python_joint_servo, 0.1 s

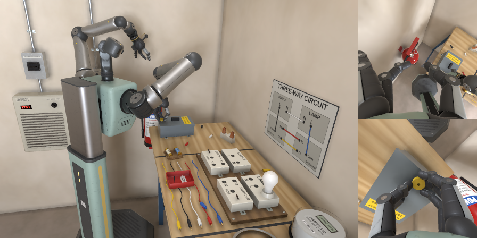R joints 128 21 -113 126 -64 24 95, 398 -71 103, 0 -1 -100, -13 99 -1, 23, tips 0 -18 144, 23 10 144, 0 22 147, -23 11 144. L joints 166 35 -115 105 -77 36 -120, 499 171 457, 54 -9 -84, -15 -99 1, 27, tips 0 24 145, 23 -102 130, 0 -21 146, -23 -102 130. Torso joints 682. Base. Camera -701 -1109 721, 72 59 -38, 64 -77 2
right.servo_j([2.228, 0.375, -1.966, 2.192, -1.118, 0.421, 1.658])
right.gripper.move(0.023)
right.move_thumb(0.000, -0.018, 0.144)
right.move_index(0.023, 0.010, 0.144)
right.move_middle(0.000, 0.022, 0.147)
right.move_ring(-0.023, 0.011, 0.144)
left.servo_j([2.896, 0.612, -2.008, 1.830, -1.349, 0.620, -2.089])
left.gripper.move(0.027)
left.move_thumb(0.000, 0.024, 0.145)
left.move_index(0.023, -0.102, 0.130)
left.move_middle(0.000, -0.021, 0.146)
left.move_ring(-0.023, -0.102, 0.130)
torso.move(0.682)
base.move(0.000, 0.000, 0.000)

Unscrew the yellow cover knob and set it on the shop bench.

right.servo_j([2.255, 0.357, -1.992, 2.191, -1.089, 0.428, 1.147])
right.gripper.move(0.008)
right.move_thumb(0.000, -0.011, 0.141)
right.move_index(0.023, 0.012, 0.145)
right.move_middle(0.000, 0.013, 0.144)
right.move_ring(-0.023, 0.014, 0.145)
left.servo_j([2.897, 0.613, -2.007, 1.830, -1.349, 0.620, -2.089])
left.gripper.move(0.028)
left.move_thumb(0.000, 0.023, 0.145)
left.move_index(0.023, -0.103, 0.129)
left.move_middle(0.000, -0.022, 0.146)
left.move_ring(-0.023, -0.103, 0.129)
